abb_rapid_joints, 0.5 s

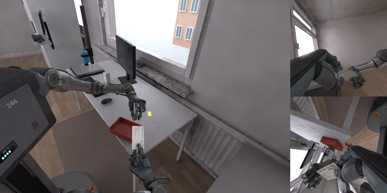R joints 48 -10 31 87 -106 92, 560 175 152, -34 72 61, -53 39 -75, 0, tips 18 48 147, 28 62 149, 7 62 149, -12 50 67, -26 49 61. L joints 3 53 111 123 -47 -41, 522 309 240, 16 -76 -63, -59 44 -68, 21, tips 18 -36 148, 28 -75 149, 7 -75 149, -12 -48 79, -26 -46 71. Torso joints 722. Camera 620 -275 812, -7 82 -57, 99 11 4
T_ROB_R: MoveAbsJ [48.4,-10.3,31.3,86.6,-105.7,91.7], vmax, fine, tool0;
T_ROB_R: g_MoveTo 0.0;
T_ROB_R: Set_thumb [18.1,48.3,147.3];
T_ROB_R: Set_index [28.4,61.8,149.0];
T_ROB_R: Set_middle [7.4,62.3,149.1];
T_ROB_R: Set_ring [-11.8,50.3,67.1];
T_ROB_R: Set_little [-25.9,48.9,61.1];
T_ROB_L: MoveAbsJ [3.0,52.9,110.6,122.8,-47.2,-41.0], vmax, fine, tool0;
T_ROB_L: g_MoveTo 21.2;
T_ROB_L: Set_thumb [17.8,-36.3,147.7];
T_ROB_L: Set_index [28.3,-75.4,148.9];
T_ROB_L: Set_middle [7.3,-75.4,148.9];
T_ROB_L: Set_ring [-11.8,-47.8,78.9];
T_ROB_L: Set_little [-25.7,-46.2,71.1];
Set_torso [721.9];

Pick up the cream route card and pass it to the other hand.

T_ROB_R: g_MoveTo 0.5;
T_ROB_R: Set_thumb [19.2,60.0,143.1];
T_ROB_R: Set_index [26.7,55.5,146.5];
T_ROB_R: Set_middle [6.9,56.9,146.7];
T_ROB_R: Set_ring [-12.0,50.5,66.7];
T_ROB_R: Set_little [-25.9,49.9,60.1];
T_ROB_L: MoveAbsJ [3.4,47.2,108.7,125.0,-48.1,-48.1], vmax, fine, tool0;
T_ROB_L: g_MoveTo 21.6;
T_ROB_L: Set_thumb [17.8,-35.8,147.9];
T_ROB_L: Set_index [28.3,-75.1,148.3];
T_ROB_L: Set_middle [7.3,-75.3,148.9];
T_ROB_L: Set_ring [-11.8,-47.7,79.1];
T_ROB_L: Set_little [-25.3,-46.2,71.5];
